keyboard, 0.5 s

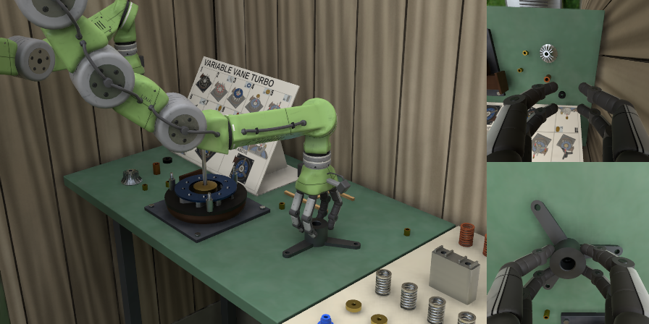R 140 732 1328, 0 100 0, -76 0 -65, 37, tips 18 -26 147, 18 26 147, -18 26 147, -18 -26 147. L -325 587 1766, 0 100 0, -64 0 77, 29, tips 19 23 147, 18 -22 147, -18 -23 146, -18 23 147. Base. Camera 773, -1 40 92, 100 3 0

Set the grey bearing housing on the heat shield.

R> r1 w1 x21 thumb 0 30 -18 index 0 -38 -27 middle 0 -40 -27 ring 0 40 -27 L> x1
